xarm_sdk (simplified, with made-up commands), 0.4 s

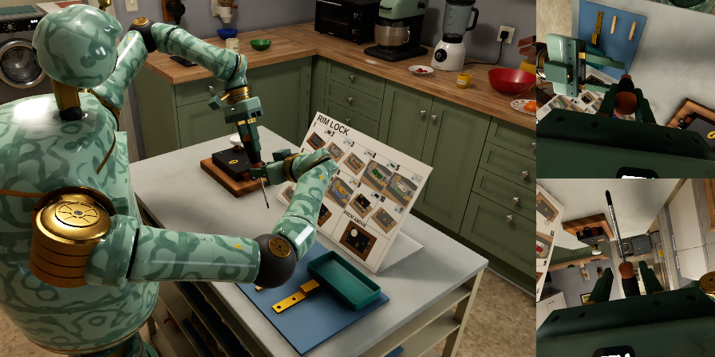R 443 156 221, -38 83 -42, -91 -41 0, 46. L 426 196 266, 16 -39 -90, -38 82 -43, 28. Base. Camera 188 -811 797, 23 82 -52, 96 -27 0
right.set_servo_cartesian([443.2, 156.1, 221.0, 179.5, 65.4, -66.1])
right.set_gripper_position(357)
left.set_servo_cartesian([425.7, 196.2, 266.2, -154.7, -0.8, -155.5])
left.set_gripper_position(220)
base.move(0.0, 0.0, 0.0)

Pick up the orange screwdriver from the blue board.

right.set_servo_cartesian([465.8, 99.4, 228.2, 199.3, 55.0, -47.8])
right.set_gripper_position(543)
left.set_servo_cartesian([431.7, 231.2, 266.2, -157.7, 0.8, -158.9])
left.set_gripper_position(0)
base.move(0.2, 0.1, 0.0)
